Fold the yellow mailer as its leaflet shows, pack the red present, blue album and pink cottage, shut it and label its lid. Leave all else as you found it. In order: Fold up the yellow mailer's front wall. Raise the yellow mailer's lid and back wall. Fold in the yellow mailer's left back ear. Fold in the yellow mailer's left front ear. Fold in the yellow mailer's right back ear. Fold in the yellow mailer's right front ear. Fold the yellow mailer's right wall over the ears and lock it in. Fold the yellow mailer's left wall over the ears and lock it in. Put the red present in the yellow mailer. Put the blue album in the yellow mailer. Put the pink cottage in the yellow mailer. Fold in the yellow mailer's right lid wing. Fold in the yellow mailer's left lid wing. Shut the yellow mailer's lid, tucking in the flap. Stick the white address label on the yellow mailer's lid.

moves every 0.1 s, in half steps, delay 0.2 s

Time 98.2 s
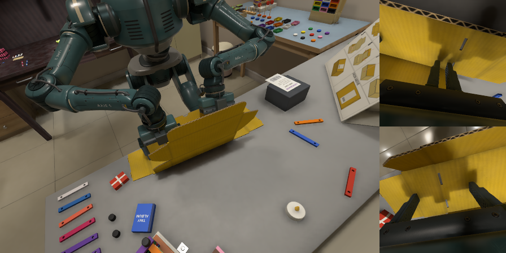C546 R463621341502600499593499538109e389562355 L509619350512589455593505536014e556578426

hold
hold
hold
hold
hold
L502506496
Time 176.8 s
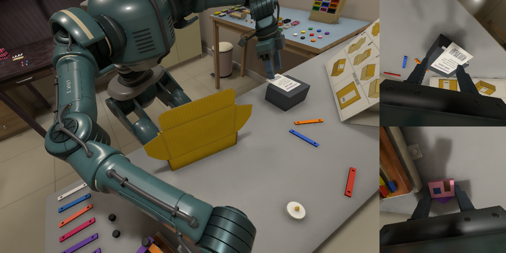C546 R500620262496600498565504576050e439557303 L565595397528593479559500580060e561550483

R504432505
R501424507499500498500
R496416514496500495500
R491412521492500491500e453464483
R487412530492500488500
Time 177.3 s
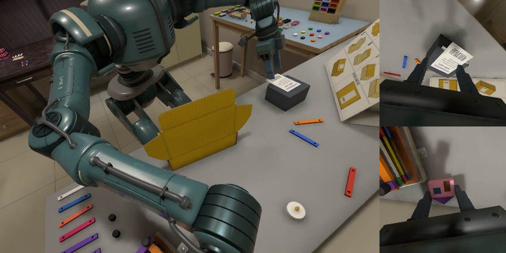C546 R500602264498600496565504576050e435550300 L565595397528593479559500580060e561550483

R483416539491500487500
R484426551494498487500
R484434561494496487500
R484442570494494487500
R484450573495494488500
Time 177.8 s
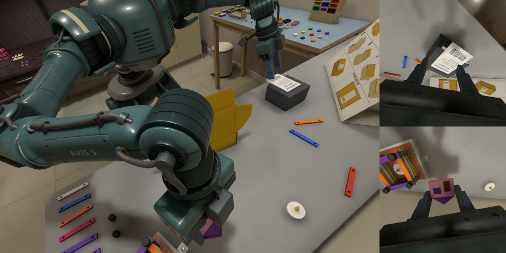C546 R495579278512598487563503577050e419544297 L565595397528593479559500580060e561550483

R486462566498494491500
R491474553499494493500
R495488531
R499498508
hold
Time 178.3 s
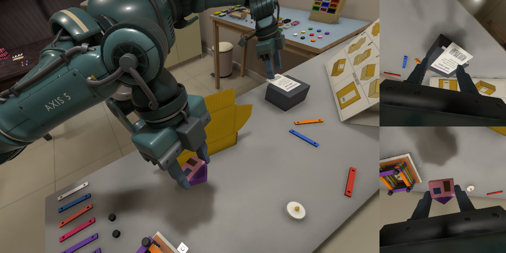C546 R492571291519597485560500580050e411542297 L565595397528593479559500580060e561550483

hold
B499500499
B497501492
B492504479
B486507464
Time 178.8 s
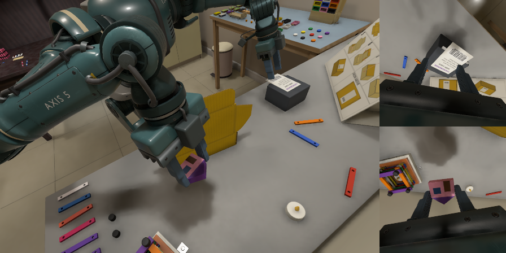C546 R491571291519597485561500579050e410542298 L564595396528593478560500580060e561550482

R498498501499500498500 B480509451
B476510441
B474512434
B473513430
B473513430
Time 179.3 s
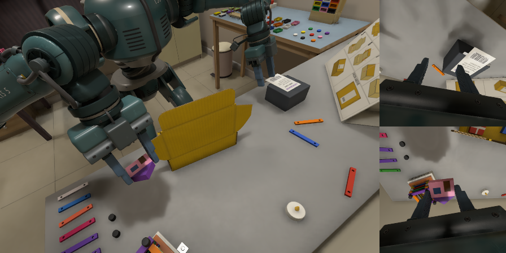C546 R454571296516597481577500564050e380542317 L548595382523593473576500565060e564550469

B474513433
B476512438
B480509448
B484507459
B490504473
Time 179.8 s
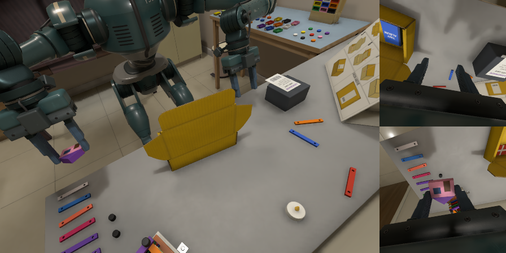C546 R419571309511597478589500546050e349542349 L530594372516593468588500547060e564550451

B495502488
hold
hold
hold
hold
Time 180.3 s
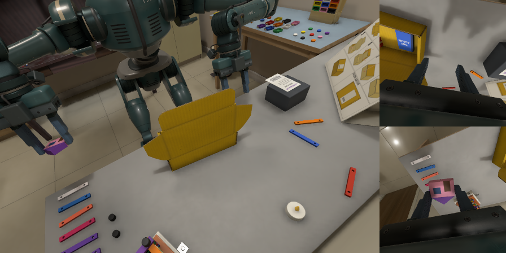C546 R412571313510597478591500541050e344542357 L526595371515593468591500542060e564550448

R522510513504500502500
R548522525505502503500
R567530534508502503500
R578534541510502505500
R583538544511502504500
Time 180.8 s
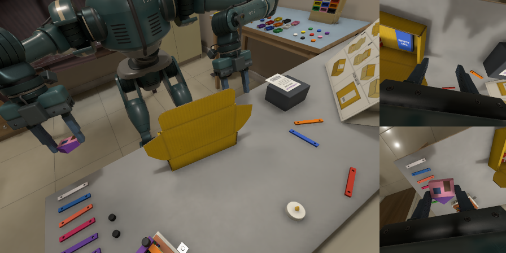C546 R423576319507598483592500540050e350544353 L526595371515593468591500542060e564550448

R583538544511502504500
R583536544508502503500e572512479
R583538544508502503500e578510483
R582536542510502502500e575514488
R582538545510502502500e576516492
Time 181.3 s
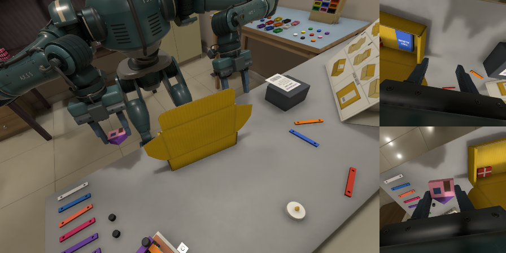C546 R446586331503600492592500538050e370548347 L526595371515593468591500542060e564550448

R582536542508502503500
R581532541505502503500
R577528539504500502500
R568528536503500500500
R551538525503500500500
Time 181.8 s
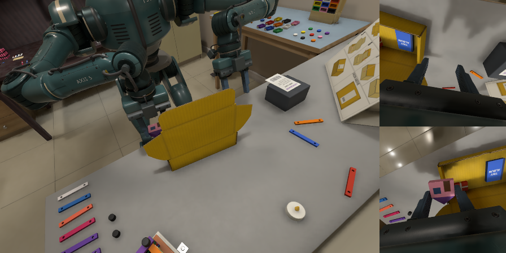C546 R466595341500600498593501537050e393552346 L526595371515593468591500542060e564550448

R532554515
R515566508
R503568503
R499562498
R499554498e498518504
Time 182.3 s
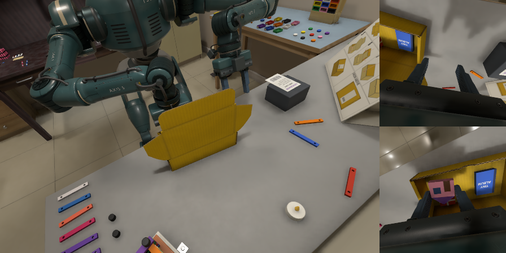C546 R474610346500600500593500537050e400560349 L526595371515593468591500542060e564550448

R500542500
R500532500
R500516500
hold
hold
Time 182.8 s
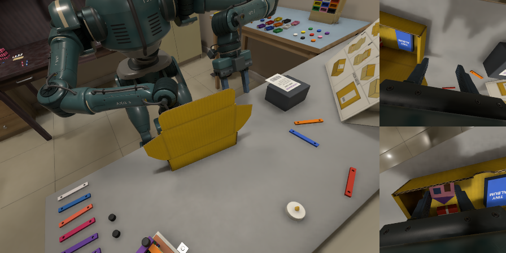C546 R475620345500600500593500537050e400563350 L526594371515593468591500542060e564550448

R500500500
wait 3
R500500500500500500510
R500500500500500500508
hold
hold
R500494500
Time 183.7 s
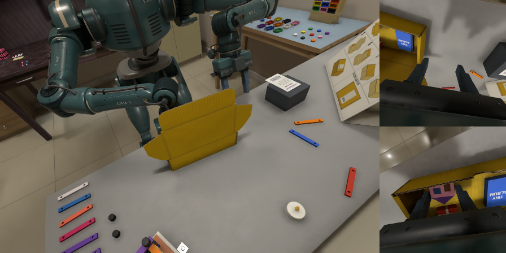C546 R475620345500600500593500537057e400563350 L526595371515593468591500542060e564550448

R500478500
R500458500
R500438500
R500432500
R500442500
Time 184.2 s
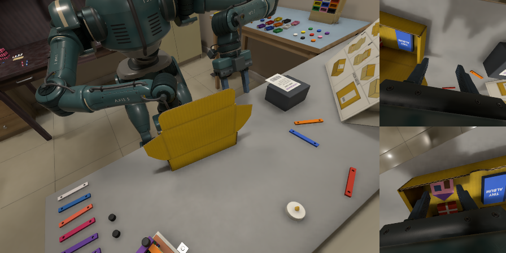C546 R475613345500600500593500537057e400560349 L526595371515593468591500542060e564550448

R500460500
R500480500
hold
hold
R485496498492480485500 L469500492505502503540
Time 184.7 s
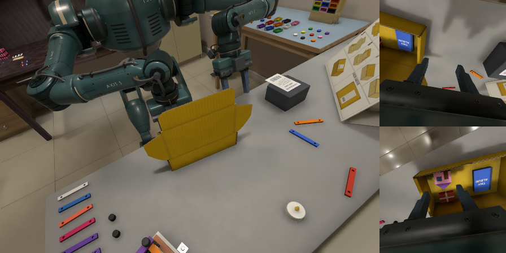C546 R474602345500600500593500537057e400556348 L526595371515593468591500542060e564550448

R466490495484458469500 L437500483512502505500
R453488488481448460500 L415500476518502505500
R451488484481448460500e368508507 L408502474519504507500
R443486478480448459500 L405506474519504510500
R435484474480448459500 L404506475519504510500
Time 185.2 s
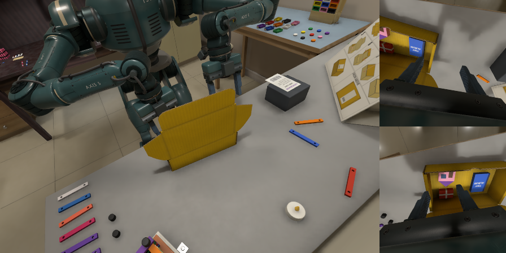C546 R467600344525597492576486564057e376558347 L512595367511597477591500541089e557551431

R434484473480448462500 L404510475521504509500
R437484473480446462500 L408516474519504507500e435502429
R446484475481446463500 L419530477517504507500
R461484476481448463500 L436540481511502506500
R484486466481448463500 L464544489507500505500
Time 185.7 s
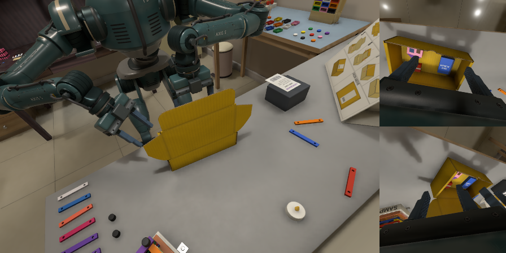C546 R450595337562578497528482594057e342559360 L486598360503600496593499537100e539553410

R505490454483446465500 L489542496
R521490439484448469500 L500536500
R529490424486454472500 L503528500
R534492414490466479500 L501528502
R539496408494478487500
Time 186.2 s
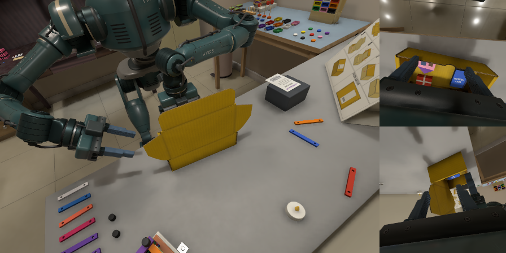C546 R449591324580556521477497597057e350566358 L479607358500600500593500537100e535557408

R539498420496490495500e599484461
R537500439497498500500 L501528502
R522500462
R510502484
hold
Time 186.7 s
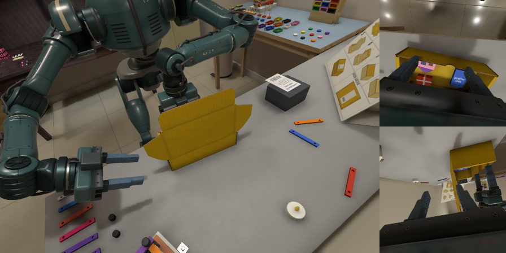C546 R458590304581549530463504593057e374565350 L479607357500600499593500537100e535557408

hold
hold
hold
R500502494
R500504494
R500504494
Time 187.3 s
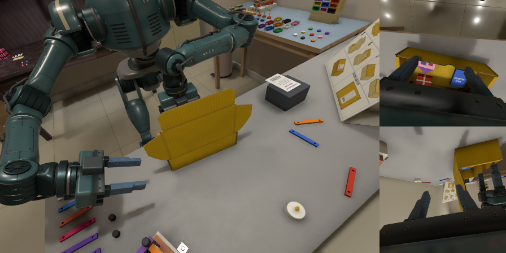C546 R459590303581550530464504593057e374564349 L479607357500600499593500537100e535557408

hold
hold
R506502500
R521502509
R534502518
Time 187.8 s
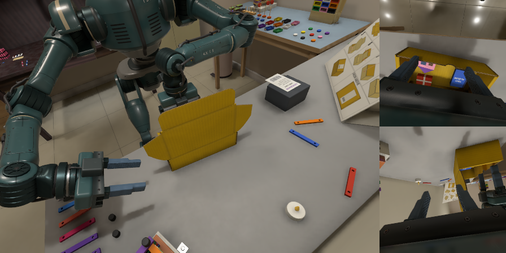C546 R459590302581550530464504593057e375564349 L479607357500600499593500537100e535557408

R531504529
R516506539
R501504544
R497502545
R505504549e464506510
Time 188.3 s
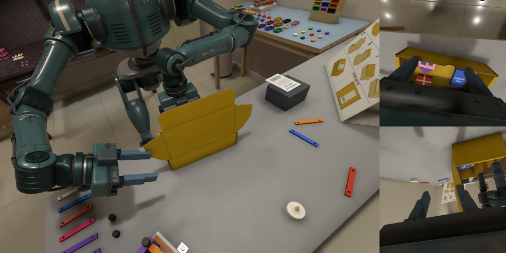C546 R464590311581550529464504593057e370568351 L479607357500600499593500537100e535557408

R518504548502500499503
R530504540
R533504529
R523502514
hold
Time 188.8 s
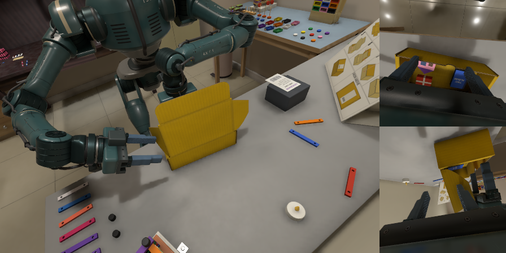C546 R468590323582550529464504593060e365570353 L479607358500600500593500537100e535557408

hold
R502502499
hold
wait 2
R517502504501500502460
R530502511501500502460
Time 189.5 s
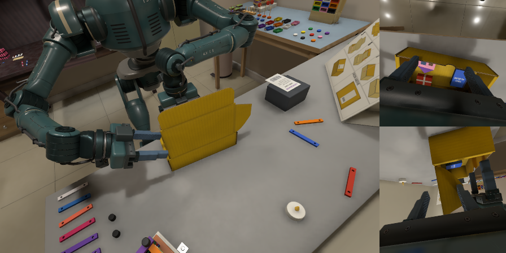C546 R469590324582550530464504593060e366570353 L479607357500600499593500537100e535557408

R536502514500500500460
R533504511500500500460
R522504504500500500461
R511504498
R506502495
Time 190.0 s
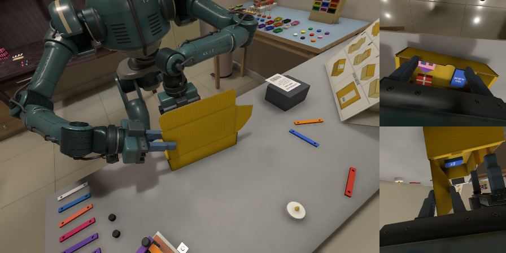C546 R476590326581550530463503593022e371570352 L479607357500600499593500537100e535557408

R505502496
hold
hold
L503504503501500502460
L510478505500504500460
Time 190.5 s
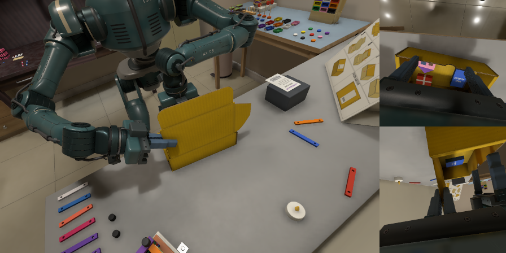C546 R477590326581550530463504593006e372570352 L479607357500600499593500537100e535557408

L536458511489524499464
L561452518476546497500
L575464519469556498500
L575478516467558499500e580484592
L577486515467560499500
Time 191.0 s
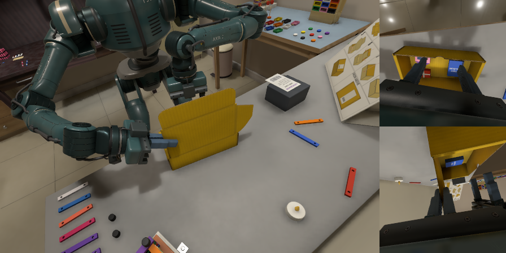C546 R477590326581550530464503593006e372570352 L491598361499599484600502508060e548553419

L576486514467560502500
L573488508465558509500
L571490502465556515500
L566492493468554518500
L563492484467554520500
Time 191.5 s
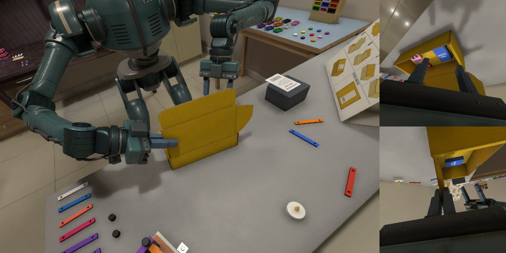C546 R477590326581550530464503593006e371570352 L511594364477588459589502454059e564553450

L558494476467552523500
L559494470469550525500e491540502
L556494464470548523500
L552498460472544522500
L548496455475538520500
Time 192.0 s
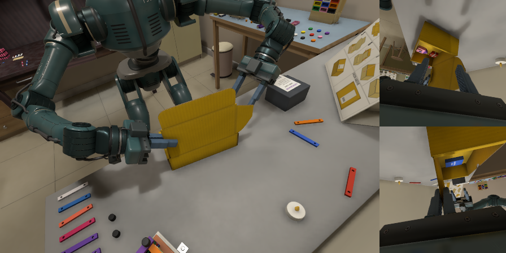C546 R477590326581550530464503593006e371570352 L528592357438565456557499418059e563561456

L542494448482526513500
L537494439488518508500
L524496436494512505500
L505496432
L483496444
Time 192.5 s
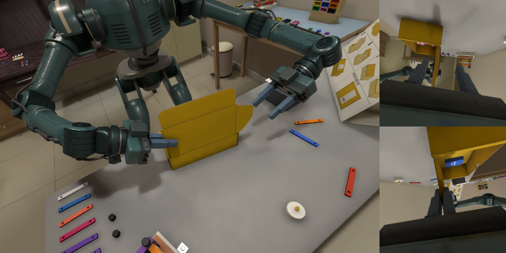C546 R477590326581550530464503593006e372570352 L539590342420549465536492407059e554563431

L461500473
L456504504e518516532
L463506530e532518557
L466506540
L461506537500500500500
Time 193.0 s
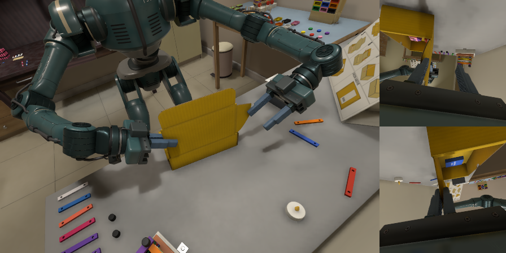C546 R477590326581550531463503593006e372570352 L530590338421550465536491407059e552564429

L454506527
L451504514
L460504503
L479502497
hold
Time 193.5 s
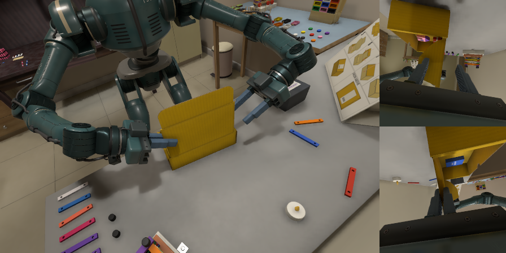C546 R477590326581550531463503593006e372570352 L518591344421550465536491407059e556568438

L499498498
hold
hold
L485500495500500500460
L470502489500500500460
L464502486500500500460
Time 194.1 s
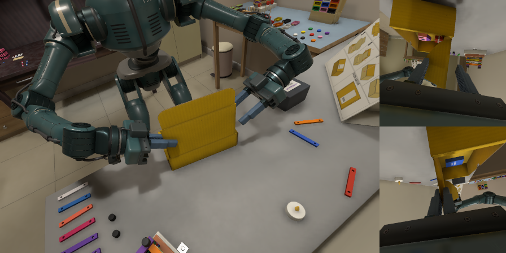C546 R477590326581550530463503593006e371570352 L517591343421550465536491407059e555568437

L470502487500498500460
L481500490500500500460
L490500495
L498500494
L499500496
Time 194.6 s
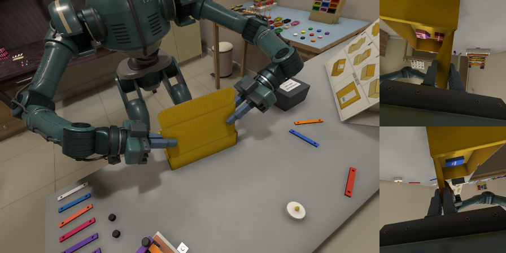C546 R477590326581550531462504592006e372570352 L511591340421550465536491407015e554569435

R505502496 L497502497
hold
hold
R499502498497506500540
R493502501493506498540
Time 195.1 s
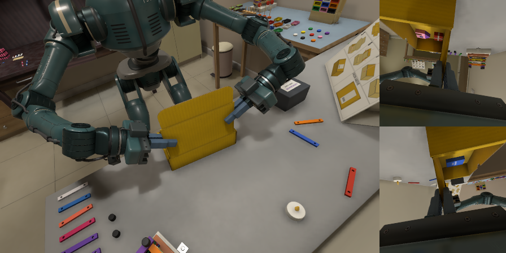C546 R477590326581550531462504592006e372570352 L511591340420550466535492407006e553568434

R484500500493504498540
R476498494496502498540
R465494488499502498533e471490504
R456490480
R460482469501500504500
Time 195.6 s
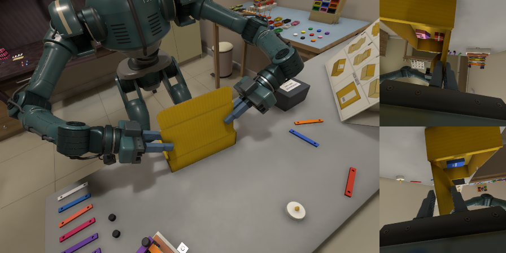C546 R471590325582550527464509593043e365570353 L511591340421550465536491407006e553569434

R475476456504500510500
R499466438504500517500
R520460429504500526500
R543448458496502535500
R559440491487502540500
